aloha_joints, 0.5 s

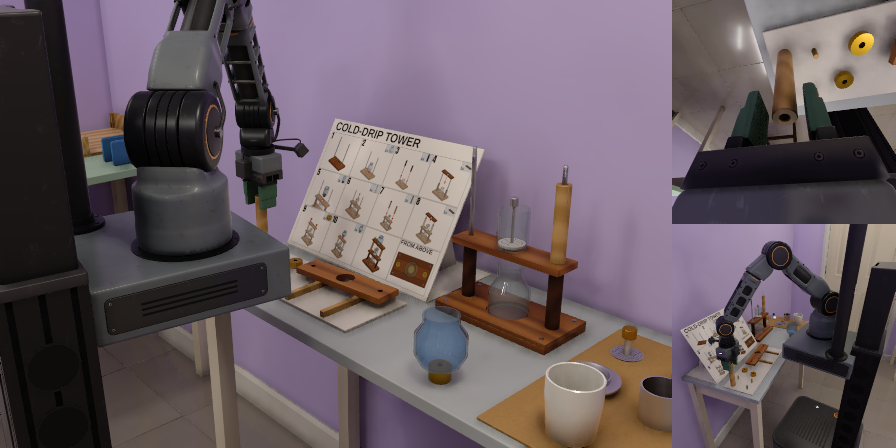R joints -51 44 102 0 34 41, 353 357 127, 0 0 -100, 16 -99 0, 40. Torso joints 548. Base. Camera -277 -985 588, 49 81 -33, 85 -52 -2
[-0.882, 0.764, 1.783, 0.002, 0.591, 0.720, 0.42, 0.548, 0.000, 0.000, 0.000]

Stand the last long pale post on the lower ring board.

[-0.882, 0.764, 1.782, 0.001, 0.591, 0.720, 0.00, 0.548, 0.000, 0.000, 0.000]
